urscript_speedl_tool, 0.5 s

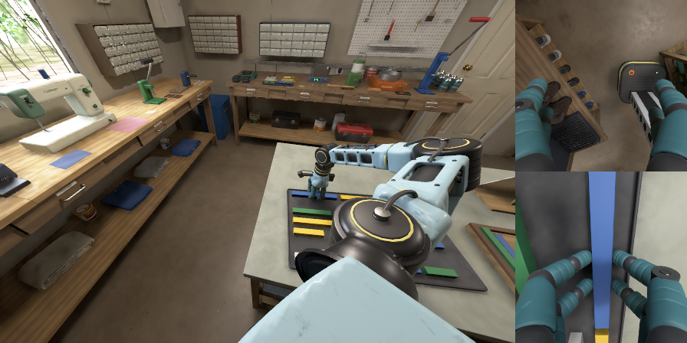R 253 587 501, 0 100 0, 11 0 99, 19, tips 19 -17 131, 19 19 131, -19 19 131, -19 -17 131. L -530 310 -154, 0 100 0, 68 0 73, 112, tips 19 66 131, 19 -66 131, -19 -66 131, -19 66 131. Base. Head -47 42. Camera 614, 0 67 74, 100 0 0

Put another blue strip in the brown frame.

speedl(in_tool([0.001, 0.000, -0.014, 0.00, 0.00, 0.00]), a=5) # right
rq_move(252) # right
set_thumb([0.000, 0.024, -0.009]) # right
set_index([0.000, -0.033, -0.016]) # right
set_middle([0.000, -0.033, -0.016]) # right
set_ring([0.000, 0.038, -0.016]) # right
speedl(in_tool([0.000, 0.000, 0.000, 0.00, 0.00, 0.00]), a=5) # left
rq_move(0) # left
set_thumb([0.000, 0.000, 0.000]) # left
set_index([0.000, 0.000, 0.000]) # left
set_middle([0.000, 0.000, 0.000]) # left
set_ring([0.000, 0.000, 0.000]) # left
set_base([0.000, 0.000, 0.000])
set_head([0.00, 0.00])
